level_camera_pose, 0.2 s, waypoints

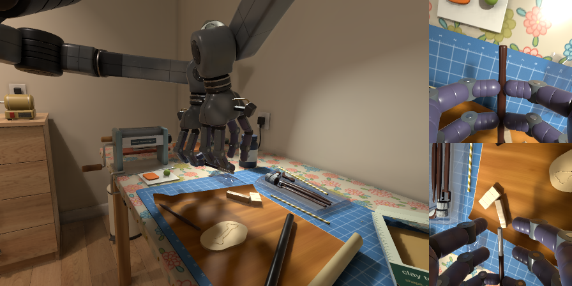R 47 171 588, 21 95 23, -66 31 -69, 31, tips 22 -25 176, 22 25 176, -22 25 176, -22 -25 176. L -39 223 687, 0 100 0, 69 0 73, 3, tips 22 12 155, 22 -10 155, -22 -10 155, -22 13 155. Camera 1047, 1 22 98, 100 -4 0
R512543397521595523434531431031t500500500i500500500m500500500r500500500 L490556422500600500569500573003t500500500i500500500m500500500r500500500

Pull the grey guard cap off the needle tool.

R512544397521595523434531431031t500501500i500499500m500499500 L490556422500600500569500573000t500489493i500517489m500517489r500483489
